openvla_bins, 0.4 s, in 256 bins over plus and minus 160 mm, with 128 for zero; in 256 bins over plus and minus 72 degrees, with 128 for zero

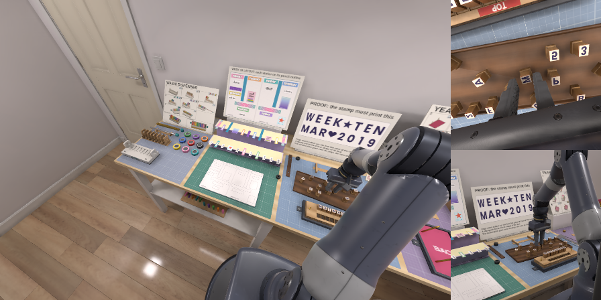R 504 184 711, 1 69 73, -95 -23 23, 24. Base. Camera 686, 0 -69 -72

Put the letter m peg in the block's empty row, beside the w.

128 137 139 128 128 128 0 128 128 128
